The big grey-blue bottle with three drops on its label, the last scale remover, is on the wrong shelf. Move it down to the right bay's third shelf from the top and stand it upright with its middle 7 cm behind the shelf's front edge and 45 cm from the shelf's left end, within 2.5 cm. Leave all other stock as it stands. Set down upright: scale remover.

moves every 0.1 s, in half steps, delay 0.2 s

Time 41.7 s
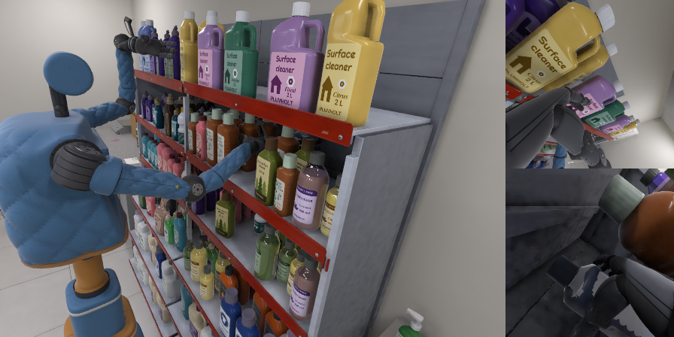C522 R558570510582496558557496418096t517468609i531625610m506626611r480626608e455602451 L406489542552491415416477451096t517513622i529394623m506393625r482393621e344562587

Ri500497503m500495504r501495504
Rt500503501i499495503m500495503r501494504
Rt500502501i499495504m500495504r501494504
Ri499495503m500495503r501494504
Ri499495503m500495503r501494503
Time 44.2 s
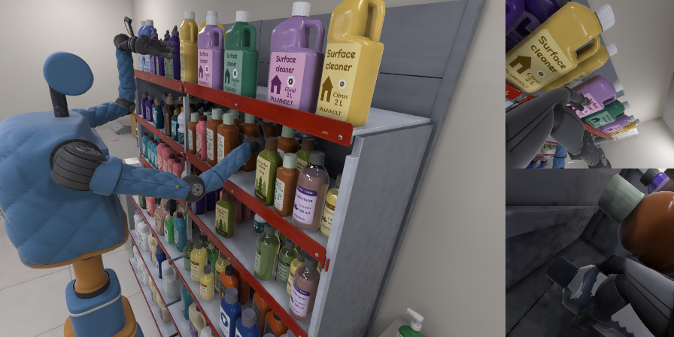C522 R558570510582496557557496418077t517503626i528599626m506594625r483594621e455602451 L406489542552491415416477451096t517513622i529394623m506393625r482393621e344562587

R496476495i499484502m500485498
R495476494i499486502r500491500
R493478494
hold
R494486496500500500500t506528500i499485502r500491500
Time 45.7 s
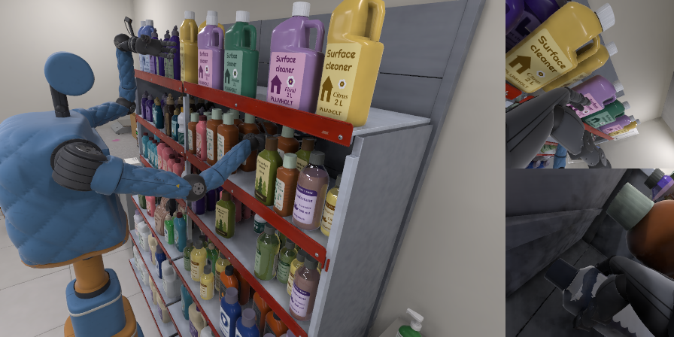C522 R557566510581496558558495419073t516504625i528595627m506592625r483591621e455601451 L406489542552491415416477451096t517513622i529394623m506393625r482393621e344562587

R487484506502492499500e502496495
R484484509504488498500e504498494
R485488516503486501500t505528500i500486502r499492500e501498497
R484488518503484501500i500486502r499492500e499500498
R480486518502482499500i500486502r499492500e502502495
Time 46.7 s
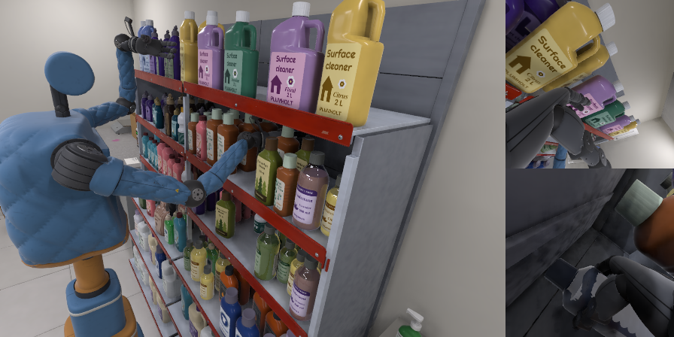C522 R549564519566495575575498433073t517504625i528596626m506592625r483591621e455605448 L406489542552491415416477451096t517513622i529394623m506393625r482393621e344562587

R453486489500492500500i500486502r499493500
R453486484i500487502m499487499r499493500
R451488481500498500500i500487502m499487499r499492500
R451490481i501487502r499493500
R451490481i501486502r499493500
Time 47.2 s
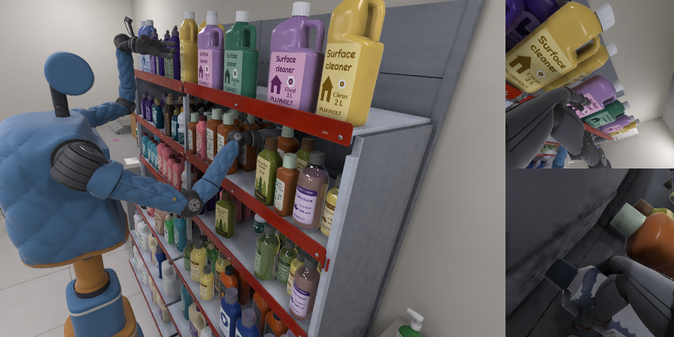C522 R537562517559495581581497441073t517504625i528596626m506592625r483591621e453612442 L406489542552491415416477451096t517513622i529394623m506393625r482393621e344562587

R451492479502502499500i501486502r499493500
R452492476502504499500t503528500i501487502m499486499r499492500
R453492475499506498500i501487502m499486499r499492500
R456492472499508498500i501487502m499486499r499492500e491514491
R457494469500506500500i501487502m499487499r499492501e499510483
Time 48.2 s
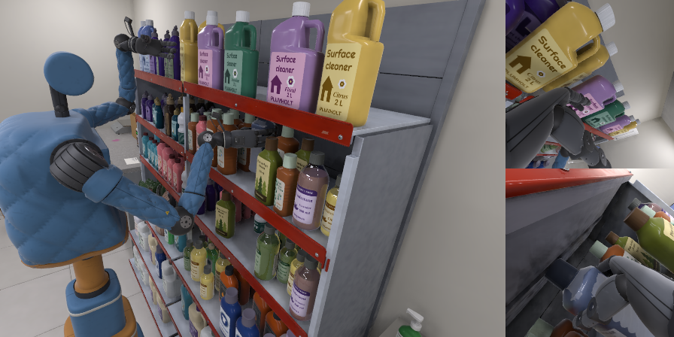C522 R513561503565495576576497435074t516504625i528596626m506592625r483591622e447624435 L406489542552491415416477451096t517513622i529394623m506393625r482393621e344562587

R435494440500512500500i501487502m499487499r499492500e483522486
R431494437500514500500i501487502m499486499r499492500e482522490
R434496442500514500500i501487502m499486499r499492500e489514490
R441494452500514500500i501488502m499486499r499492500e497508493
R443496458500516500500i501488502m499487499r498492500e495506503
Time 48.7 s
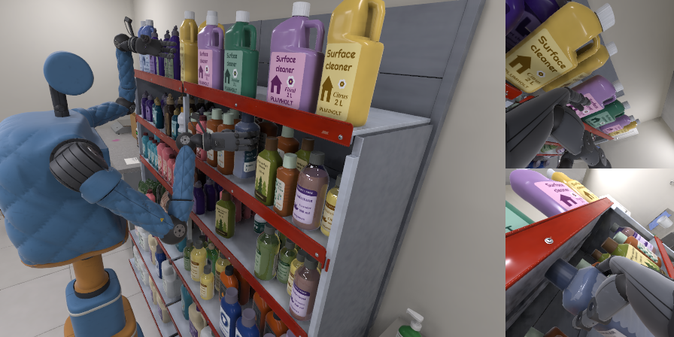C522 R497562488572495569569497428074t516504625i528596626m506592626r483591622e443630431 L406489542552491415416477451096t517513622i529394623m506393625r482393621e344562587

R443500462500518500500i502488502m499487499r498492500e487508510
R441506468500520500500i502487502m499487499r498492500e482512513
R443518471500522500500i502487502m499487499r498492500e465524516
R457534478500518500500i502487502m499486499r498492500
R471546485500512500500i502488502m499486499r498492500
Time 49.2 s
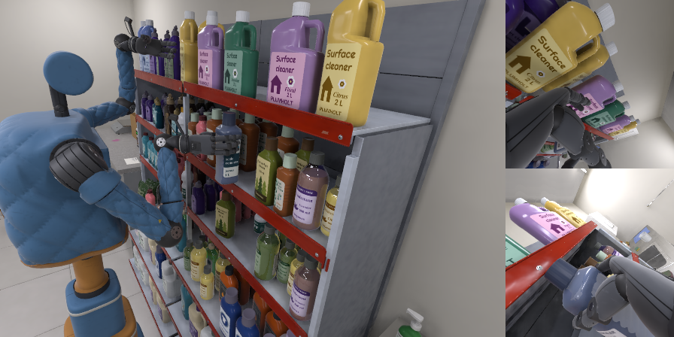C522 R481563476582494557557497418074t517504625i528596626m506592626r483591622e439633431 L406489542551492415416477451096t517513622i529394623m506393625r482393621e344562587

R485556487i502488502m499486499r498492500
R497564488i502488502m499486499r498492500
R503566488500496500500i502488502m499487499r498492500e461532430
R504564485500490500500i502488502m499487498r498492500e464526422
R503564483500488500500i502488502m499487498r498492500e473514413
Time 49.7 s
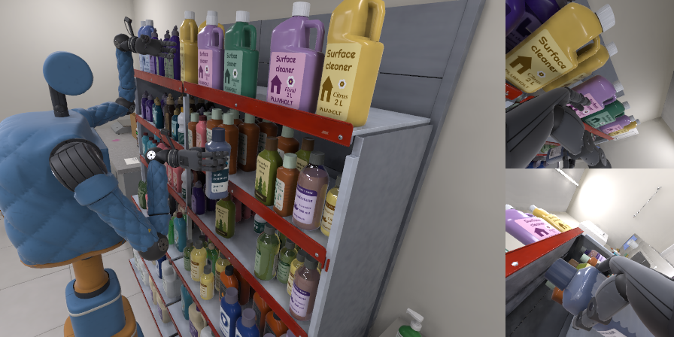C522 R475578472587494549549497413074t517504625i528596626m506591626r483591621e429642422 L406489542552491415416477451096t517513622i529394623m506393625r482393621e344562587

R505566482500486500500i502488502m499487499r498492500e479504406
R507568481500484500500i502488502m499487499r498492501e483496402
R504572480498482501500t504527500i502488502m499487499r498492501e485486401
R503574483498482501500i502488502m499487499r498492500e488480411
R504574489500484500500i502488502m499487499r498493500e489478428
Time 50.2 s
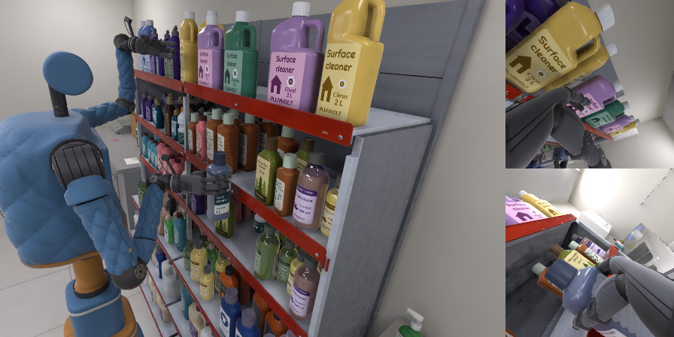C522 R477598468580494560560497420074t517504625i528596626m506592626r483591622e420645396 L406489542552491415416477451096t517513622i529394623m506393625r482393621e344562587

R505574496501486502500i502488502m499487499r498493500e491482447
R504572500501488502500i502488502m499487499r498493500e494486463
R506572504500488500500i503488502m499487499r498493500e498490477
R509572509500488500500i503488502m499487499r498493500e500494487
R514572516500488500500i503489502m499487499r498492500e504498500
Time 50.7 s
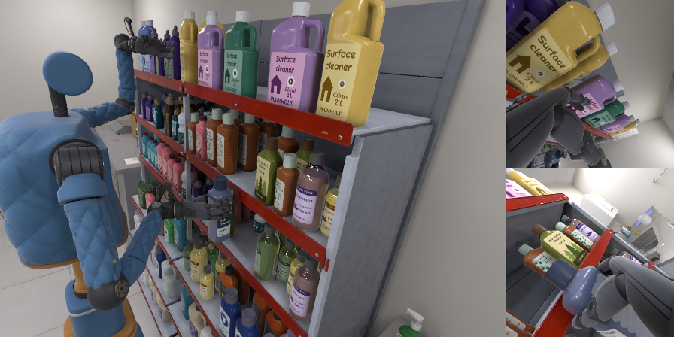C522 R479621467570495572572497430074t517504625i528596626m506592626r483591622e417640377 L406489542552492415416477451096t517513622i529394623m506393625r482393621e344562587

R520568524500488500500i503489502m499487499r498492500e512500512
R529550530500488500500i503488502m499487499r498492500
R536530536498488501500i503488502m499487499r498492500
R543512540498490501500i503488502m499487499r498492501
R546502543498492501500i503489502m499487499r498492501
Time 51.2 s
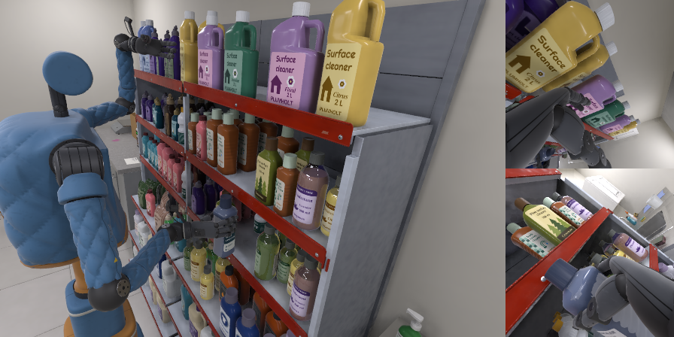C522 R484641473560494580579497439074t517504625i528597626m506592626r483591622e419639378 L406489542552492415416477451096t517513622i529394623m506393625r482393621e344562587

R550498545499492503500i503489502m499487499r498492500
R548496546500490500500i503489502m499487499r497494500
R543496540500490500500i503488502m499487499r497494500
R535498532500492500500i503488502m499487499r497493500
R520504519i503489502m499487499r497493500
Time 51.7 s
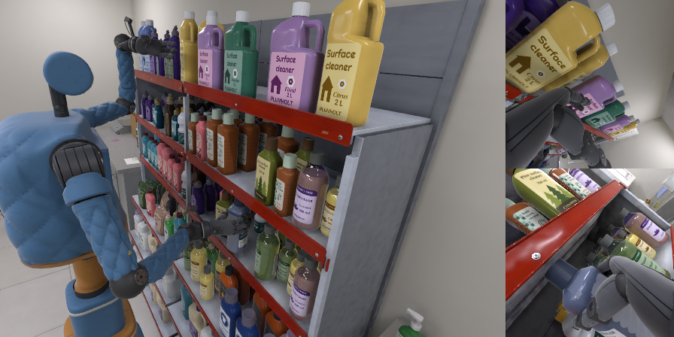C522 R497645486552494585585497447074t517504625i528597626m506591626r483591622e427640388 L406489542552492415416477451096t517513622i529394623m506393625r482393621e344562587

R506508508498500501500i503490502m499486499r497493500
R498514501i503489502m499486499r497493501
R497514499i503488502m499487499r497492501
R497508497i503488502m499487498r497493501
Ri503489502m499487498r497494500
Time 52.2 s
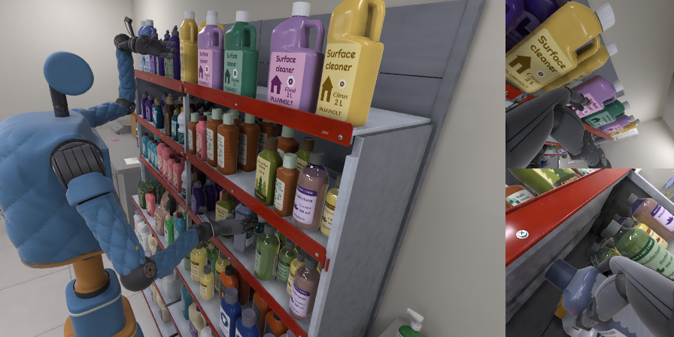C522 R503648491549495587587497451074t517504625i528598626m506591626r483591622e429640394 L406489542552491415416477451096t517513622i529394623m506393625r482393621e344562587

Ri504490501m499487498r497494500
Ri504490502m499487499r497494500
Ri504490502m499487499r497493500
R497494499i504490502m499486499r497493500
R497496499i504488502m499487499r497494500
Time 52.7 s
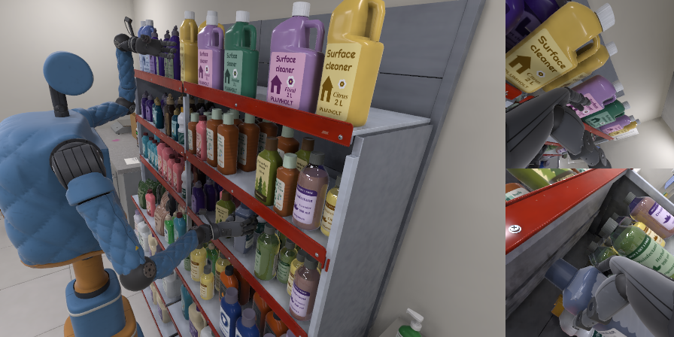C522 R503650491549495587587497450073t517504625i528595626m506592626r483591622e429640394 L406489542552491415416477451096t517513622i529394623m506393625r482393621e344562587

R497498499i504488502m499487499r497494500
R497500499i504489502m499487499r497493500e509498505
R497502499i504490502m499486499r497493501
R499506498i504490502m499486499r497493501
R497494499500500500500i504489502m499487499r497493500
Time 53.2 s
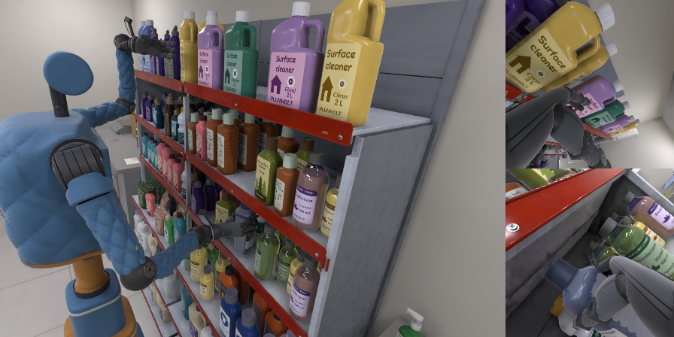C522 R503651491549495587587497450073t517504625i528596626m506592626r483591622e430640394 L406489542552491415416477451096t517513622i529394623m506393625r482393621e344562587

Ri504488502m499487498r497495500
Ri504488502m499487498r497495500
Ri504489502m499487498r497494500
R497494499i504490502m499487499r497493500
Ri504490502m499487499r497493500
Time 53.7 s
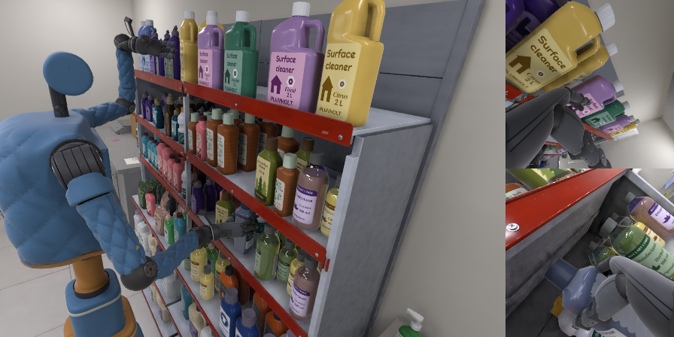C522 R503651491549495587587496450073t518504625i528595626m506591626r483591622e430640394 L406489542552492415416477451096t517513622i529394623m506393625r482393621e344562587

R497498499t502524501i501490502m499488499r499494500
Rt501511501i502494501m499495500r499498500
R497500497t500501500i500499500m500501500r500501500
Rt500501500i500499500
Rt501501501i500501500m500502500r500502500
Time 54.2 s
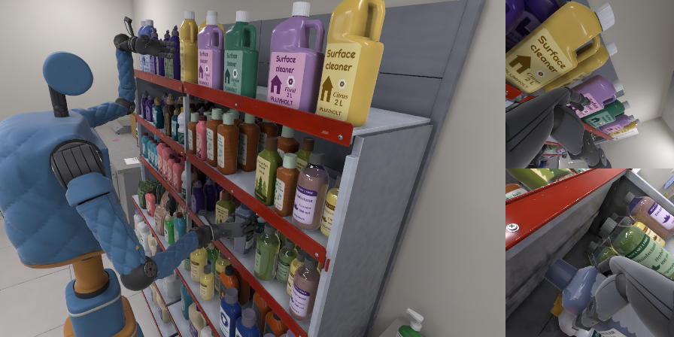C522 R503651491550494587587496450076t517503625i528599626m506591626r483591622e430640394 L406489542552491415416477451096t517513622i529394623m506393625r482393621e344562587

Rt501501501m500503500r500503500
Rt501500500i500503499m500505500r500505500
Rt500491497i501510495m500515498r499512499
Rt500481492i502518490m500518495r498518496
R499498498t500476490i503522485m500516494r498519493
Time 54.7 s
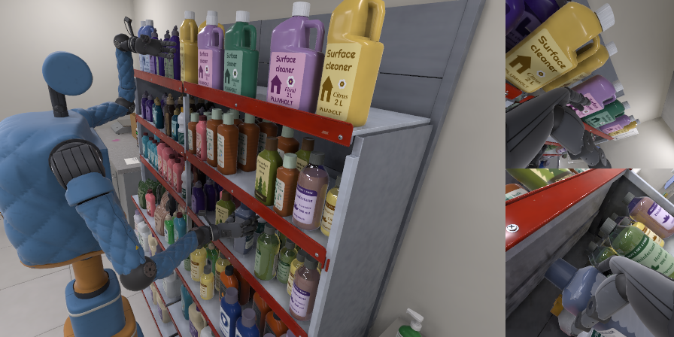C522 R502651491549494587587497450085t517497625i529601625m506595626r483595622e430640394 L406489542552491415416477451096t517513622i529394623m506393625r482393621e344562587

R497498497t500485493i502516489m500512493r499514493
R493496490t500495498i500504497
R491492484i500497503
R489494481i499494504
R488498479
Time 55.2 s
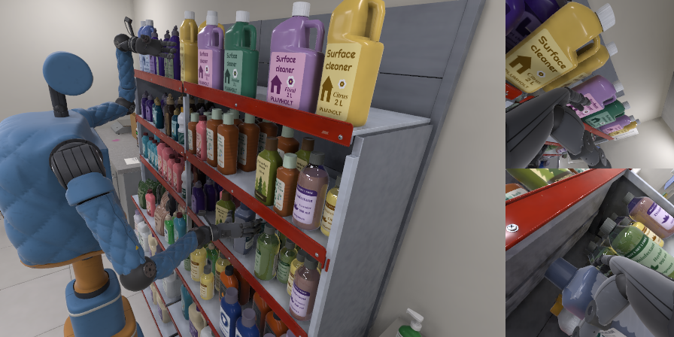C522 R502651490549495587587497450096t517477617i531623612m506617618r481618614e429640393 L406489542552491415416477451096t517513622i529394623m506393625r482393621e344562587

R483500473
R479500464t500500499
R474500462
R468498464501500502500
R456492476497502503500
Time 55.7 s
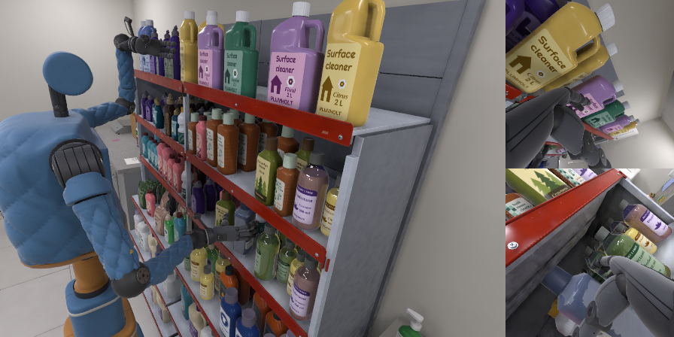C522 R498651484549495587587497450096t517476616i530618616m506619617r481619614e427639386 L406489542552491415416477451096t517513622i529394623m506393625r482393621e344562587

R439482491493502503500e481498478
R431474508493502503500e482504490
R433472522492502506500
R442472538493500508500
R452470549493498508500
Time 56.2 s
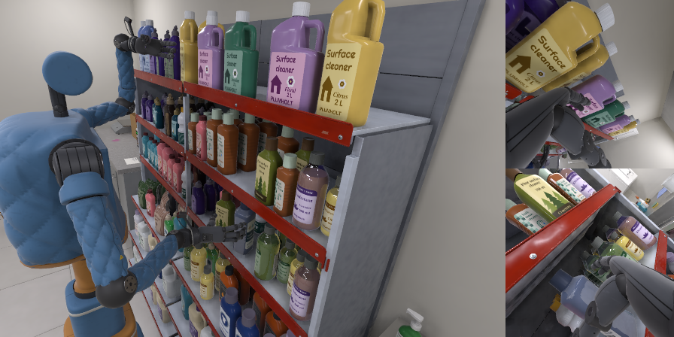C522 R485649479551500586586497449096t517477617i530618616m506619617r481619614e422639379 L406489542552491415416477451096t517513622i529394623m506393625r482393621e344562587

R463472554490496507500
R473476556490496507500
R485478558492494506500
R497482556495494504500
R508486551495494504500
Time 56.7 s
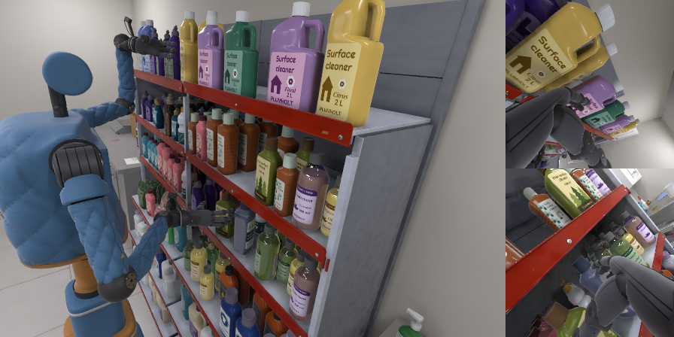C522 R473642493549512586587499451096t517478617i530618616m506619617r481619614e419644389 L406489542552491415416477451096t517513622i529394623m506393625r482393621e344562587

R513492542495496504500
R509494524
R501496506
hold
hold
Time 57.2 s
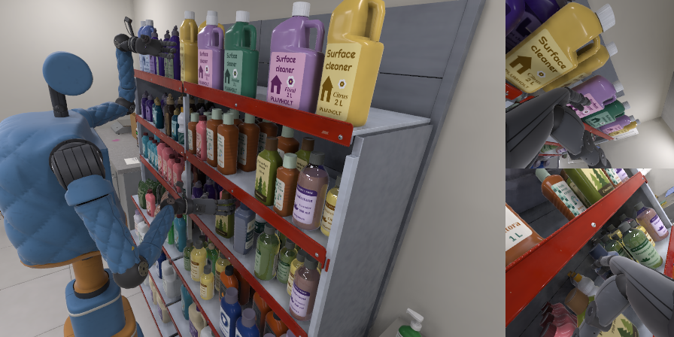C522 R474640506545517588589501454096t517478617i530618616m506619617r481619614e422645401 L406489542552491415416477451096t517513622i529394623m506393625r482393621e344562587

hold
hold
R502498499
R504500498
R504500498
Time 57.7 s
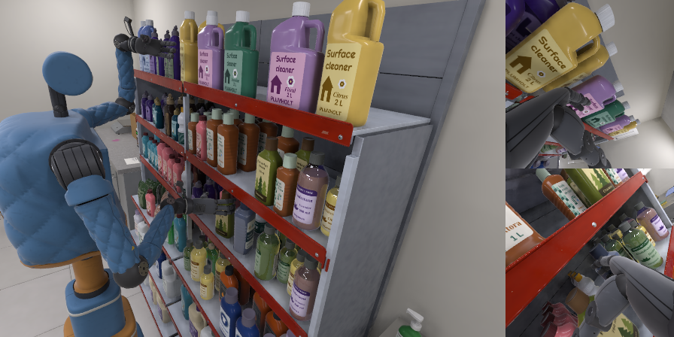C522 R474640506545517588589501454096t517478617i530618616m506619617r481619614e422645401 L406489542552491415416477451096t517513622i529394623m506393625r482393621e344562587

R501500497
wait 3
Ri500499501
Rt500501501i500496503m500498502r501490504
Rt500505503i499491506m500494504r504454501
Rt500509505m500491506r506431479
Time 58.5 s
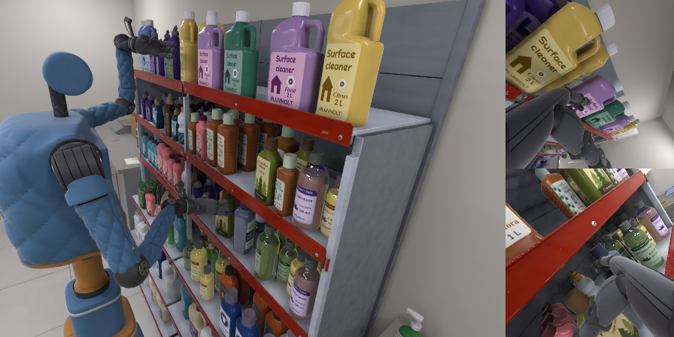C522 R475640506545517588589501454096t517477617i530617616m506619617r481619614e422645401 L406489542552491415416477451096t517513622i529394623m506393625r482393621e344562587

Rt500509504i499491505m500491505r505439454
Ri500496502m500494503r502468454
Rr500491474
hold
Rr500500497
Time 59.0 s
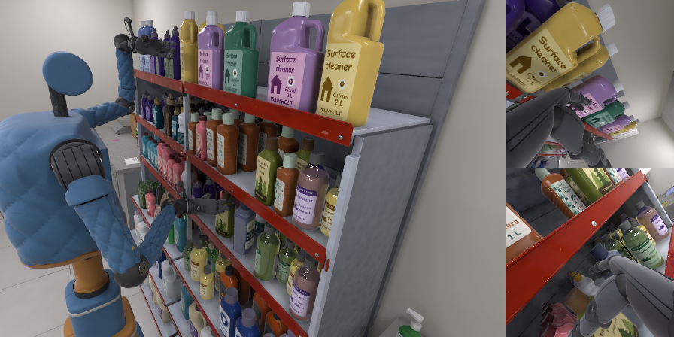C522 R475640506545517588589501454096t517487621i529607623m506608624r487542577e422645401 L406489542552491415416477451096t517513622i529394623m506393625r482393621e344562587

hold
hold
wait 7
R504500509t499509502i500498501m500497500e511496510
R509502520t499512502i500495501m500494500
R512502525
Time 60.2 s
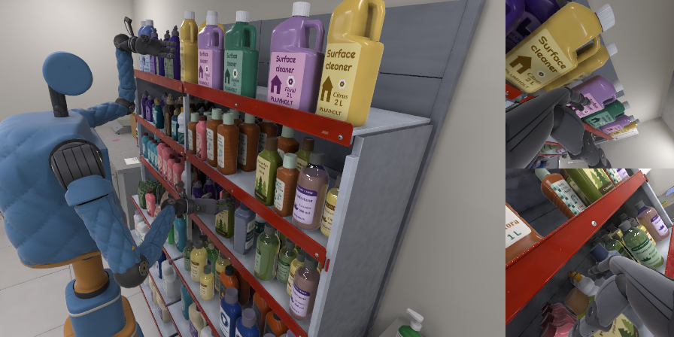C522 R475640506545517588589501454096t517488622i529605624m506607624r487541567e422645401 L406489542552491415416477451096t517513622i529394623m506393625r482393621e344562587

R512502525t500507500i500495500m500494500
R511502524t500505500i500496500m500494501
R508500518t500506500i500496500m500494501
R504498514t500507500i500496500m500495500
R503500507t500507500i500496500m500496500
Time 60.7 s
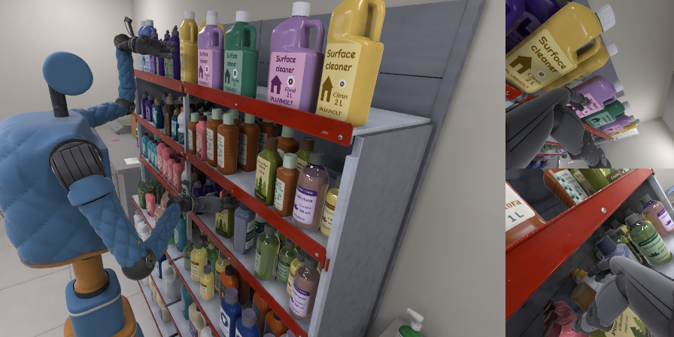C522 R479641514545517588589500454079t517502623i528596625m506598625r487541567e424645408 L406489542552491415416477451096t517513622i529394623m506393625r482393621e344562587

Rt500506500i500496500m500496500
Rt500505500i500496500m500495500
Rt500504500i500496500m500495500
Rt500503500i500496500m500495500
Rt500503500i500496500m500495500
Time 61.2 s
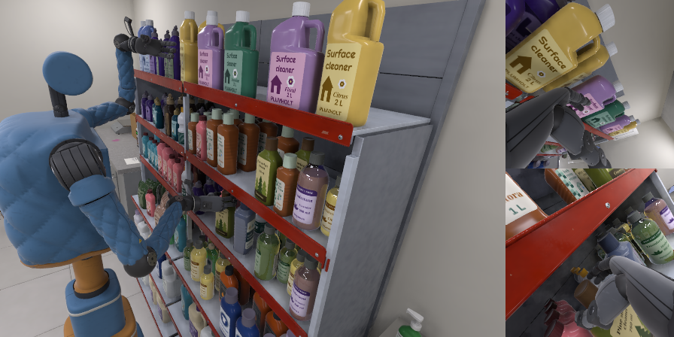C522 R479642515545517588589501454063t517511623i528590625m506591625r487541567e424645410 L406489542552491415416477451096t517513622i529394623m506393625r482393621e344562587

Rt500503500i500496500m500495500
Rt500503500i500496500m500495500
Rt500503500i500496500m500495500
Rt500503500i500496500m500495500
Rt500503500i500496500m500495500
